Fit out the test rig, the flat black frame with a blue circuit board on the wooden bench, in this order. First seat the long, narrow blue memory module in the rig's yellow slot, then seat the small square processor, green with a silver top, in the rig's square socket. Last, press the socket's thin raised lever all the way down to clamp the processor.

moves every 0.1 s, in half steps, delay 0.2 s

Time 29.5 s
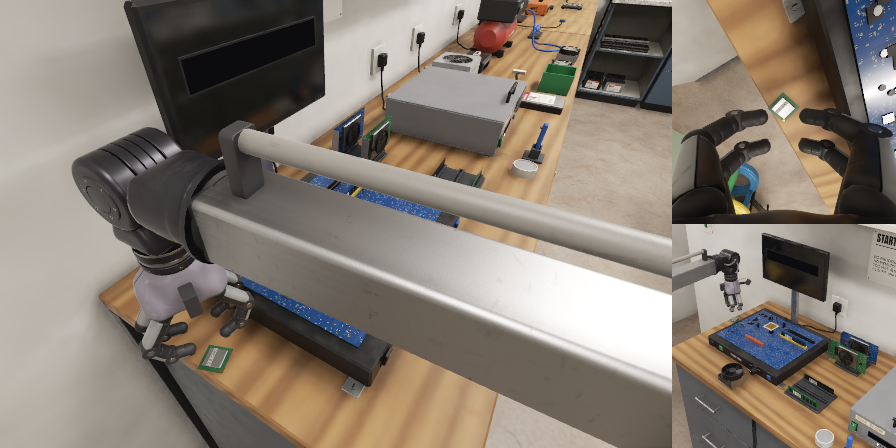C540 R454605317499600500584501555030t518477630i518523631m482523631r482477630e477544304

R500552500e500544500
R500544500e500544500
R500530500e500530500
hold
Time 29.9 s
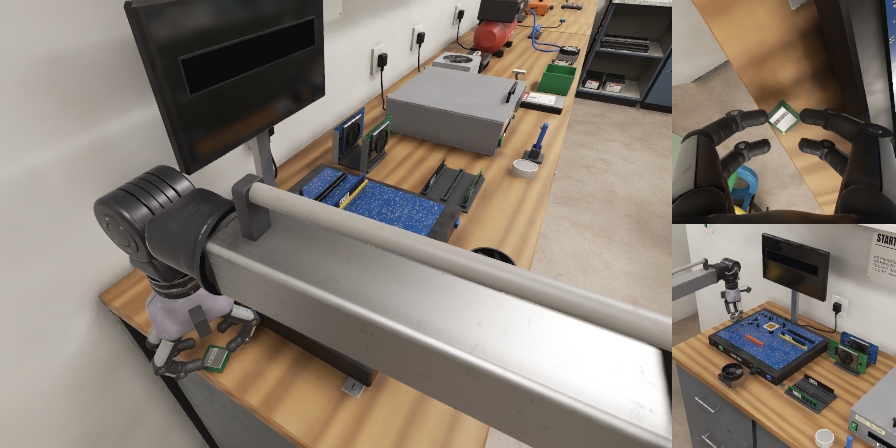C540 R454616317499600500584500555030t518477630i518523631m482523631r482477630e477555304

hold
hold
hold
hold
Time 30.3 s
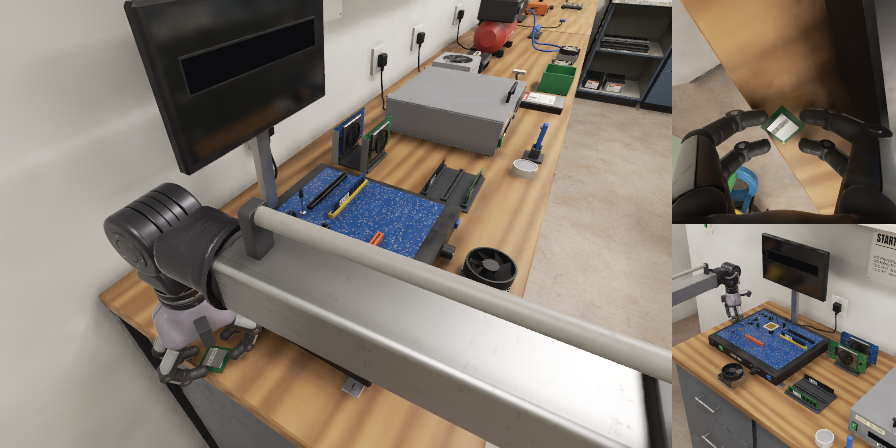C540 R454617317499600500584500555030t518477630i518523631m482523631r482477630e477556304

R500506500
R500512500e500512500
R500514500e500512500
hold
hold
